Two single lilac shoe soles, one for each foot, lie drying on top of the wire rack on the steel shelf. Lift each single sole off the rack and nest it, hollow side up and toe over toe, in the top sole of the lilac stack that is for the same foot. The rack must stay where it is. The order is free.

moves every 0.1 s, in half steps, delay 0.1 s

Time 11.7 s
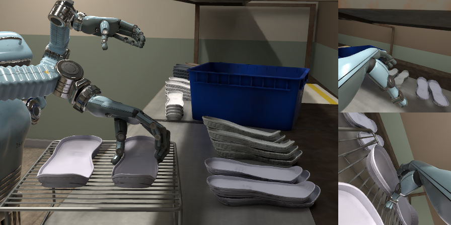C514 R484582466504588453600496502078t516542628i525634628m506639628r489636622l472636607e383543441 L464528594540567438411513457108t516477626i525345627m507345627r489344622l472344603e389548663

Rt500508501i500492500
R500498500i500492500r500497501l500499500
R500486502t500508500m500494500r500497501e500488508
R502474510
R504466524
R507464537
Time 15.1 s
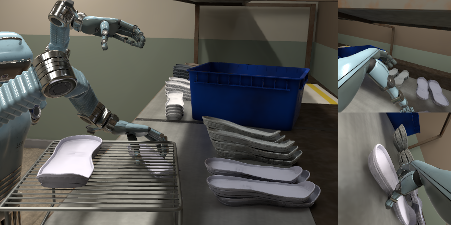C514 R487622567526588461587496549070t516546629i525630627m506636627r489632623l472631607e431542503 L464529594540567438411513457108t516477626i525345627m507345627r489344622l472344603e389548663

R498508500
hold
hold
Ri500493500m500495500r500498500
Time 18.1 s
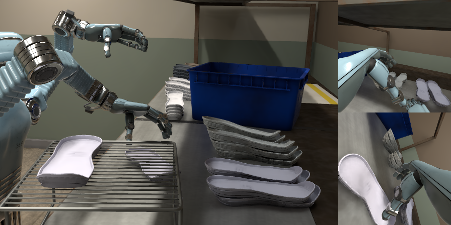C514 R486600564526588461587496549108t516523627i524655627m506655627r489657622l472656603e423532497 L467535596541567438409525467108t516477626i525345627m507345627r489344622l472344603e391556668

R488406451e451464452 L522550499514522474500
R488406445500506500500 L526550496514522474500
R487410439498506500500 L525548492514520474500
R486416434498506500500 L524546490514518472500
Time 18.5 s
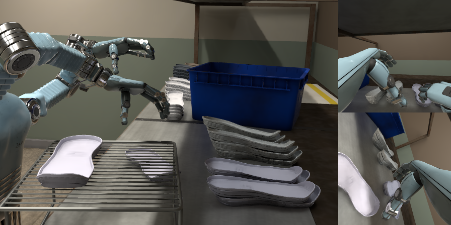C514 R483580553524588460589496546108t516523627i524655627m506655627r489657622l472656603e412524486 L473546596544565439412546486108t516477626i525345627m507345627r489344622l472344603e395578674

R487422423500506500500 L525544484516518471500
R488428417500508500500e449496443 L524542480516518471500e494558501
R486436411498508500500e449500445 L525540475516518473500
R485444407498508500500e453508444 L524540473516518473500
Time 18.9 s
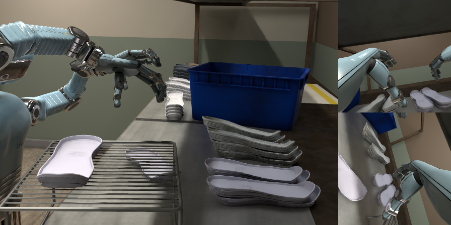C514 R480563536523588459591496542108t516523627i524655627m506655627r489657622l472656603e401522473 L478555592550562440424565504108t516477626i525345627m507345627r489344622l472344603e394594675

R486454402500508500500 L525542467516518473500
R487464398500508500500e468530436 L524544463516518473500
R487470396498508500500 L520544458517518475500
R486478394499508502500 L519544454518518475500
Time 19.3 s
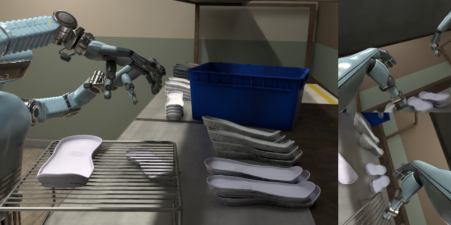C514 R477553515521588458593496537108t516523627i524655627m506655627r489657622l472656603e392526459 L484565584554559441441577524108t516477626i525345627m507345627r489344622l472344603e395601674

R486486394500508502500 L519544452518518475500
R488492392500508500500 L517542452519518477500
R488496392498508500500 L517540452519518477500
R488494392498508500500 L516536455520518474500
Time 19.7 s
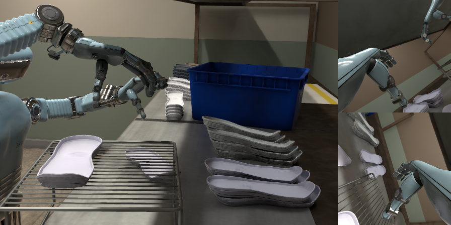C514 R474551491518589457595496532108t516523627i524655627m506655627r489657622l472656603e383535447 L488574574557557441462582543108t516477626i525345627m507345627r489344622l472344603e402603671

R488496394498508500500e457532469 L515534461518518475500
R486496392500508500500 L514530466518516475500
R486494392500508500500 L512528472518516473500
R488496392498506500500 L509526479518518473500
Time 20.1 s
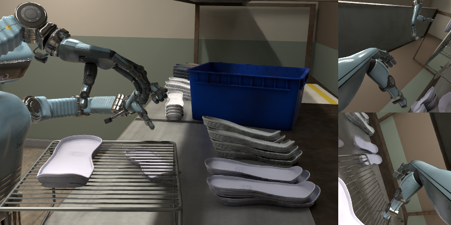C514 R471550467516589456596496527108t516523627i524655627m506655627r489657622l472656603e373543439 L491582565561553441486580558108t516477626i525345627m507345627r489344622l472344603e410600669

R488496394498506500500 L507526486517520475500
R486496394500508500500 L504526491517520477500
R486496394500508500500 L500526494517520477500
R486496394498506500500 L495528497517522477500
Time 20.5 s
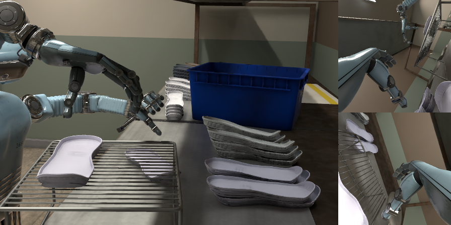C514 R468549443514589456597496523108t516523627i524655627m506655627r489657622l472656603e367550435 L492588562562549439511572568108t516477626i525345627m507345627r489344622l472344603e416596666

R486496392498506500500 L492530502519524479500
R486494392 L493530506520524481500
R487494396500506500500 L492530508520526483500
R488496400 L490530511521526485500
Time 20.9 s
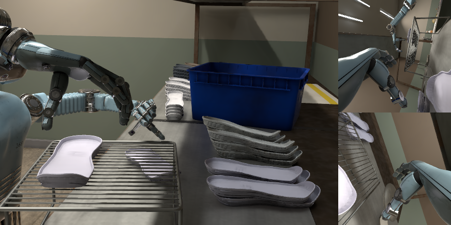C514 R465548419512589455598497520108t516523627i524655627m506655627r489657622l472656603e365553433 L491594562558547434535558573108t516477626i525345627m506345627r489344622l472344603e420593663

R490496412498504499500e505492503 L491526515519526485500
R490496428498504499500 L490524517518526483500
R494496460 L490522519520526483500
L493522520520526483500
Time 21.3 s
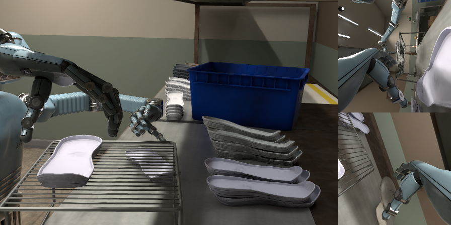C514 R462548401511589455598496517108t516523627i524655627m506655627r489657622l472656603e366552434 L488601565551550430557541571108t516477626i525345627m507345627r489344622l472344603e426592660

R500498502 L493518522518526483500
L492518525518526483500
L490516527518528483500
L490516527519528485500
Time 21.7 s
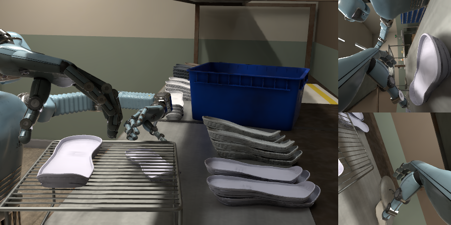C514 R463548401511588454599496517108t516523627i524655627m506655627r489657622l472656603e367552434 L486605571543554428575522562108t516477626i525345627m506345627r489344622l472344603e431590655

L491516529519528485500
L490516527517526485500
L496508517510516491500
L499500504
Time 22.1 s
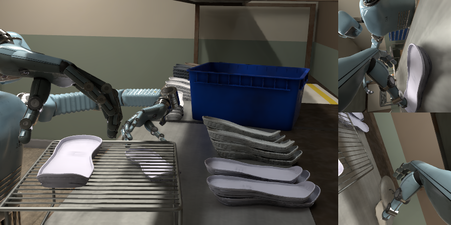C514 R463548401511588454599496517108t516523627i524655627m506655627r489657622l472656603e366552434 L484609577535559427588506547108t516477626i525345627m507345627r489344622l472344603e436588651

hold
hold
hold
hold
L500526498
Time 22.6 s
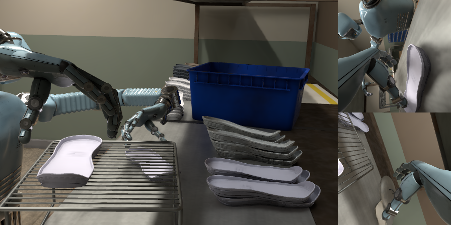C514 R463548401511588454599496517108t516523627i524655627m506655627r489657622l472656603e366552434 L484609577534559427588506546108t516477626i525345627m506345627r489344622l472344603e436588650

L499550496
L501552498
L500540500
L498532499
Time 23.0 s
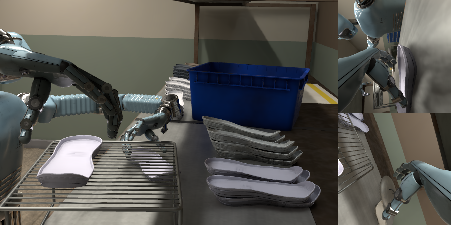C514 R463548401511588454599496517108t516523627i524655627m506655627r489657622l472656603e366552434 L484618576534559427588506546108t516477626i525345627m506345627r489344622l472344603e436592650

L498524500
L500518500
L500514500
L500508500
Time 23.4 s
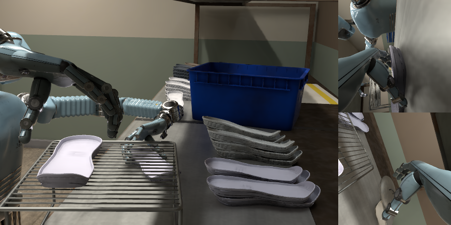C514 R463548401511588454599496517108t516523627i524655627m506655627r489657622l472656603e367552434 L484623576534559427588506546108t516477626i525345627m506345627r489344622l472344603e436594650

hold
hold
L500502500500500498500t500495500m500505500r500505500l500503502
hold
Lt500495500m500505500r500505500l500503502
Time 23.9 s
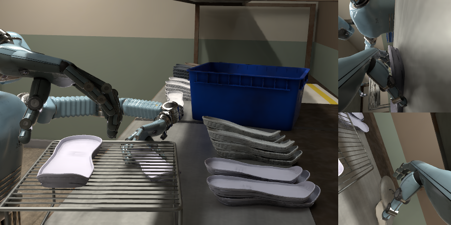C514 R463548401511588454599496517108t516523627i524655627m506655627r489657622l472656603e366552434 L484624576535559427588506546108t516473626i524344627m506349627r489348622l472347605e436595650

Lt500496501m500505500r500505500l500506501
Lt500496502m500505500r500505500l500506501
Lt500496500m500505500r500505500l500505500
Lt500494499m500505500r500505500l500504499
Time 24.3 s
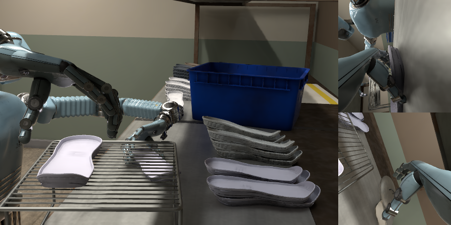C514 R463548401511588454599496517108t516523627i524655627m506655627r489657622l472656603e366552434 L484624576535559427588506546104t516470628i524344627m506353627r489353622l472353607e436595650

Lt500495501i500503501m500501500r500501500l500498500
Lt500495502i500506502m500502501r500499500
Lt500492502i500508503m500503501
Lt501491501i500507503m500505501
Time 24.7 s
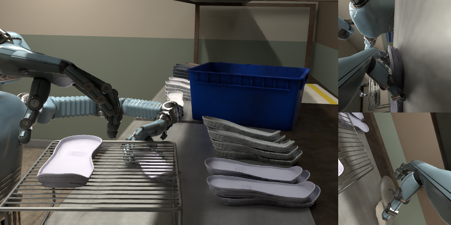C514 R463548401511588454599496517108t516523627i524655627m506655627r489657622l472656603e366552434 L484624576535559427588505546098t516466628i524347628m506354627r489355622l472352606e436595650

hold
hold
Lt501491501i501508503
Li501508503
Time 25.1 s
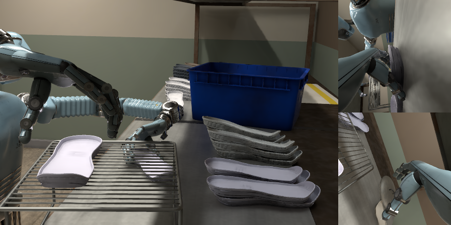C514 R463548401511588454599496517108t516523627i524655627m506655627r489657622l472656603e367552434 L484624576534559427589506546092t516460630i523348628m506355628r489355622l472352607e436595650

Lt499498501i501506502m500505500
Lm500505500r500501500l500501500
Lt500494500
Lt500496498
